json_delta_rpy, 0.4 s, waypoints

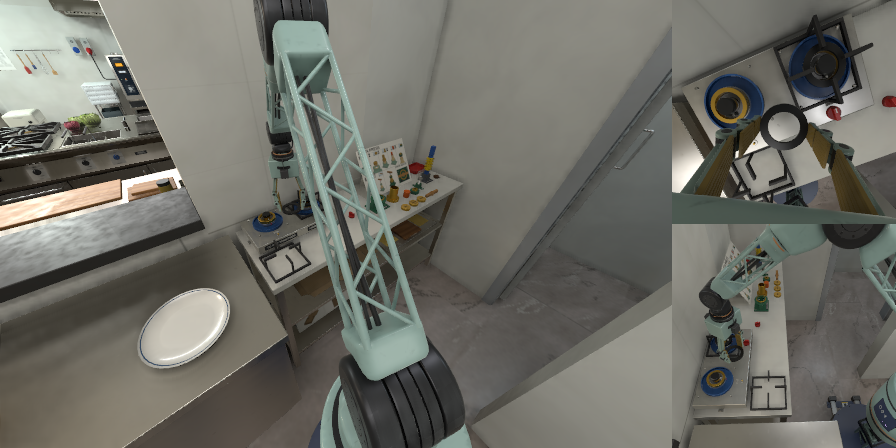R 760 -433 159, -1 -1 -100, -70 -71 1, 90. Base. Camera 33 142 758, 48 -62 -62, -79 -62 0

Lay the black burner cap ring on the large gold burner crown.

{"arm": {"position": {"x": 78.7, "y": 61.8, "z": 4.5}, "rotation": {"roll": 0.3, "pitch": -0.7, "yaw": 0.1}, "grip": 0.47}, "base": {"forward": 0.1, "left": 0.2, "turn_left": 0.0}}
